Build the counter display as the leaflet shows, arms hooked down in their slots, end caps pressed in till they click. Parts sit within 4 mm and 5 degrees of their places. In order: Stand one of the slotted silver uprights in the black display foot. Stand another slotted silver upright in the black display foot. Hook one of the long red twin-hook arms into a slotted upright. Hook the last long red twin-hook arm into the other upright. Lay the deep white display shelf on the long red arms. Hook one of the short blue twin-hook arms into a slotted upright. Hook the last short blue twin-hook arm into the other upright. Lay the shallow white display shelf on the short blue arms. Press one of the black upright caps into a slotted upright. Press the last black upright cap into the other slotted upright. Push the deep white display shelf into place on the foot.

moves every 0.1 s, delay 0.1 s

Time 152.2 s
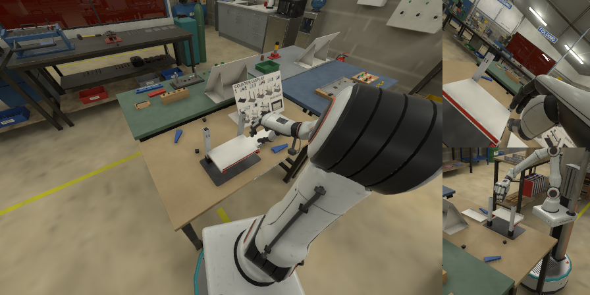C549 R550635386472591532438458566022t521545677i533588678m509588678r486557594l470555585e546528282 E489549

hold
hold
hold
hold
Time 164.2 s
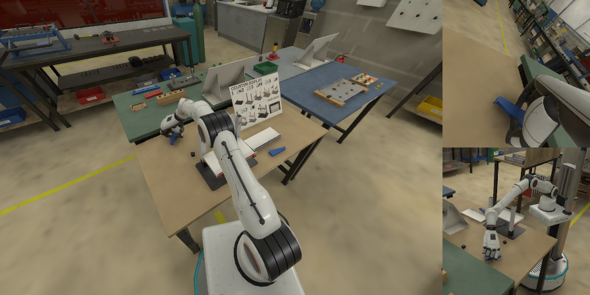C549 R423683434503599516400502506014t524540654i525588657m509564589r486561580l469559572e497579341 E489549

R513476476500494490500t502512496i502488495
R516476469500492487500t502514495i503487494
R519476465499491485500t501515494i502486494
R521477463499491484500t502517493i503485493
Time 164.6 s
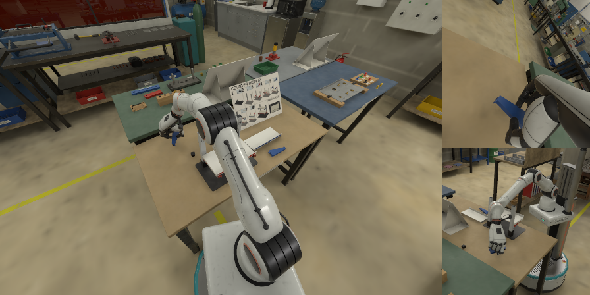C549 R430673422517597518402519495014t524541655i525588656m509564589r486561580l469559572e498566333 E489549

R521478463500491484500t502516494
R520478463500491483500
R520479464500491483500i502486494
R520480465500492483500
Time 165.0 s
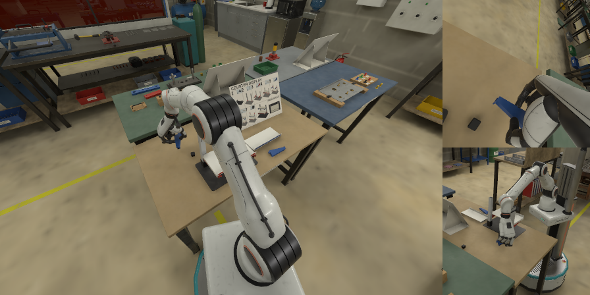C549 R440664407536590523410540482014t524541655i526588656m509564589r486561580l469559572e498555323 E489549

R520481465501492483500
R520481466501492483500
R520482467502493482500t502515494i501487494
R520482467502493482500t502514494
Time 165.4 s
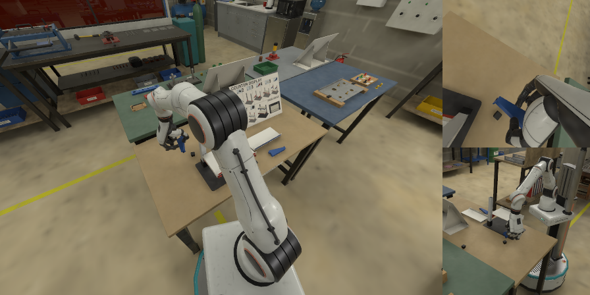C549 R449656393553579532425561474014t524541655i525588657m509564589r486561580l469559572e499547312 E489549

R519483467503493483500
R520483468504494483500
R520484469504494483500
R520485469504494483500
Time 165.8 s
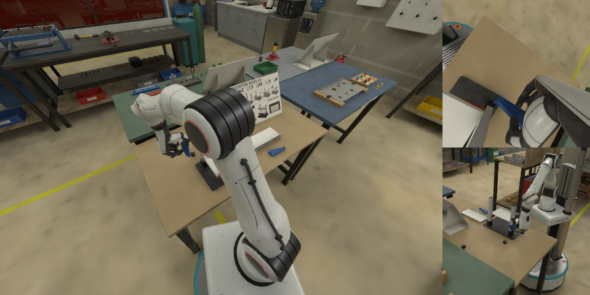C549 R459648381566562542445578471014t524541655i525588656m509564589r486561580l469559572e500541302 E489549

R521486470504494483500
R522486471505494483500
R523487472506494484500
R524488473506495484500
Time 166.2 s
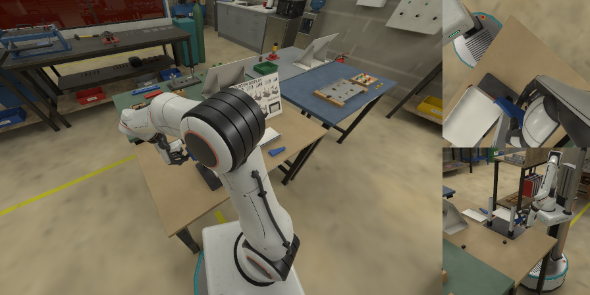C549 R468642369573542554467591473014t524541655i525588656m509564589r486561580l469559572e502537293 E489549

R526488476506495484500
R528488480506495484500
R530488484506495485500
R531489489507496485500
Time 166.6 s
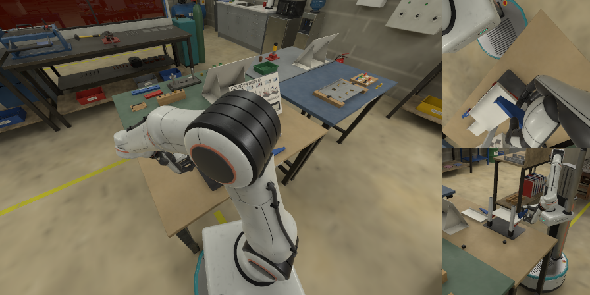C549 R480636361575521563490597480014t524541655i525588656m509564589r486561580l469559572e506534287 E489549

R528491496506497487500
R522493503505498489500
R515495507504499492500
R507498508502500495500
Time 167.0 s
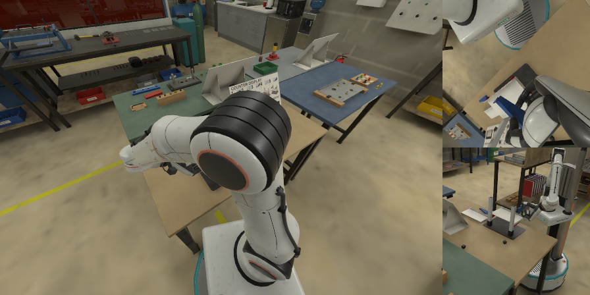C549 R489632362574504567506599488014t524541655i525588656m509564589r486561580l469559572e507534286 E489549

R502500507501500497500
R499500506
hold
hold
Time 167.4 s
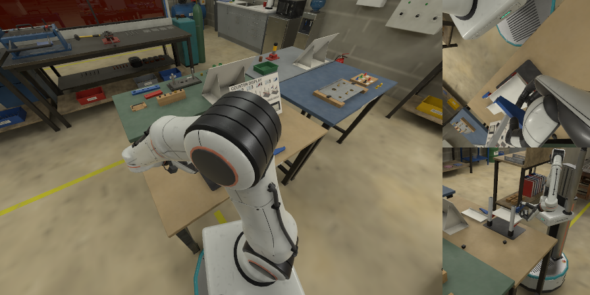C549 R489632365574501567509599488014t524541655i525588656m509564589r486561580l469559572e505535287 E489549

R501500500
hold
R501499500
R501498501
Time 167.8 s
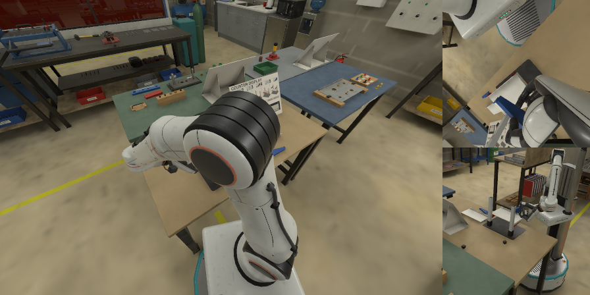C549 R489632365574501567509599489014t524541655i525588656m509564589r486561580l469559572e505535287 E489549

R501498503499499499500
R500498505
R500498504500499499500
R500498504
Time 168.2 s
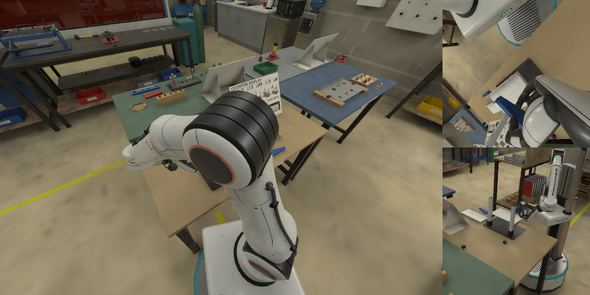C549 R489631367573501568510599488014t524541655i525588656m509564589r486561580l469559572e504535288 E489549

R499499504
R498499504
R498499503
R499499503
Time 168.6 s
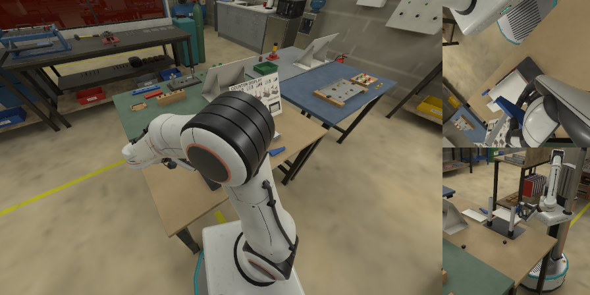C549 R488631368573501568510599488014t524541655i525588656m509564589r486561580l469559572e503536289 E489549

R499499503
R498499503
R498500503
R500501502499500500500
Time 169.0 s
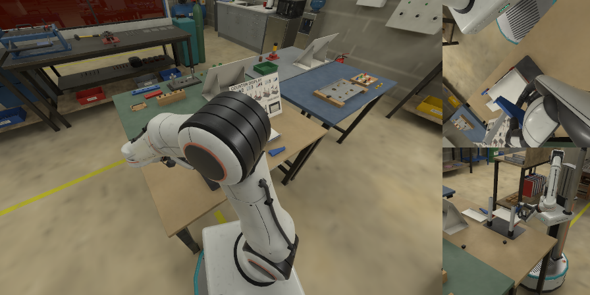C549 R487631370573501568511599488014t525541655i525588656m509564589r486561580l469559572e502536290 E489549

R500501501498500499500
R501502500
R501503500499500499500
R501503500
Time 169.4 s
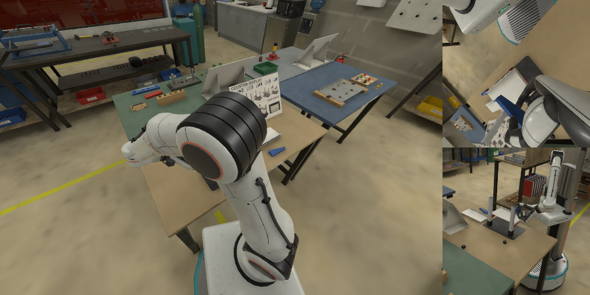C549 R487632370573501568512598486014t526540655i525588656m509564589r486561580l469559572e501537291 E489549

R501503500500499501500
R502503499502499502500
R502503499503500502500
R501502499503500502500
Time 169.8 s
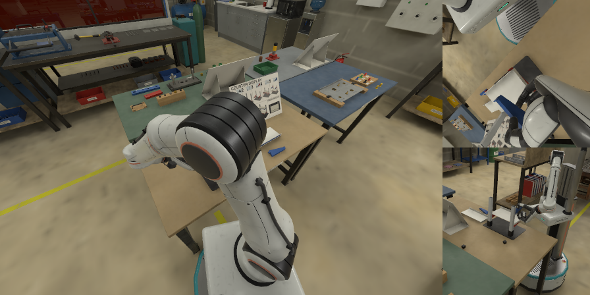C549 R487634370573500569510599489014t526540655i525588656m509564589r486561580l469559572e501537290 E489549

R501501499503500502500
hold
hold
R501499500
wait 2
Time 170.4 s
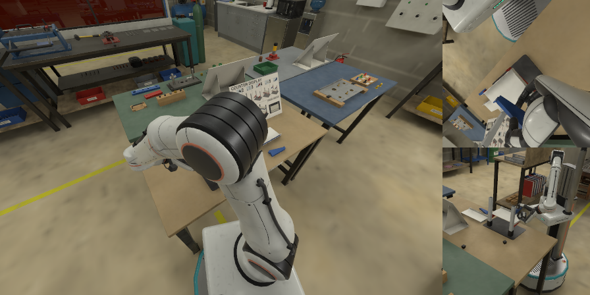C549 R487634370573500569508599491014t525540655i525587656m509564589r486561580l469559572e501537290 E489549

hold
Rt500513495i502489496
Rt500506498i501495498
Rt500499500i500501500
R501500500
Rt500498500i500501500
Rt500498500i500502500
Rt499496500i499505499m500500501r500500501l500500501
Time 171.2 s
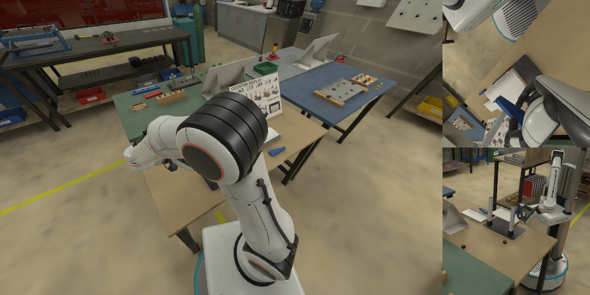C549 R487634370573500569508599491018t525537655i525590657m509564589r486561580l469559572e501537290 E489549

Rt498491502i498510499m500499507r500498506l500500504
Rt499495500i499508500m500497510r500498505l501497507
Rt499500499m500498511r500498509l501498504
Rm500500508l501497505
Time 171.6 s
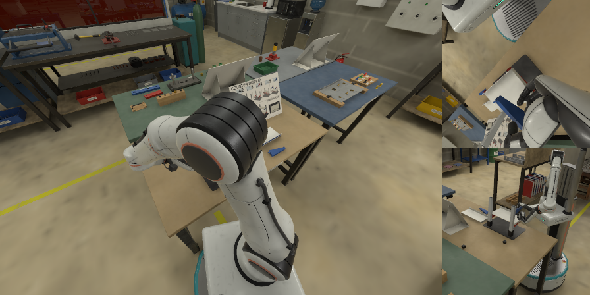C549 R487634370573500569508599491027t524532655i524599656m509561600r486558587l469557579e501537290 E489549

Rm500501505r500499506l501499506
Rm500501503l501498504
Rr500499502l500500503
Rl500500501
Rt500501500i500499500r500500501
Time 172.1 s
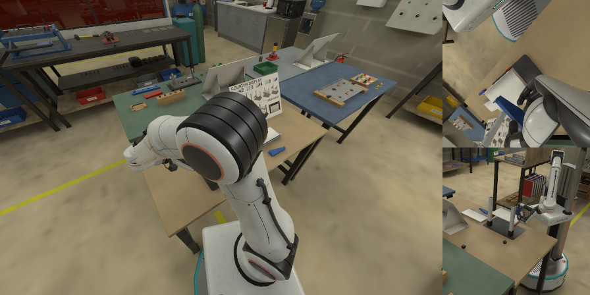C549 R487634370573500569508599491026t523533655i524599656m509562605r486557593l469555584e501537290 E489549

R499500497
R496500495
R491499491501501501500
R489497487501502502500
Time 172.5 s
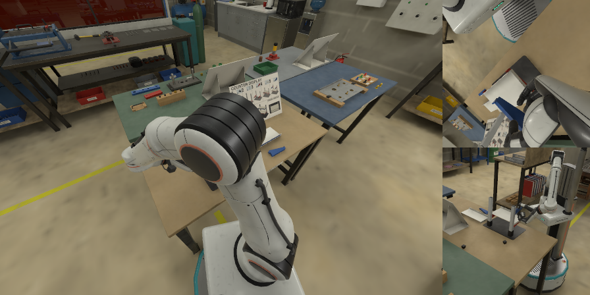C549 R485634368573500568508599492025t523534655i524599656m509562605r486557594l469555585e500537289 E489549

R490492485503505504500
R492487486506509506500
R498482489509514509500
R503477492511518511500
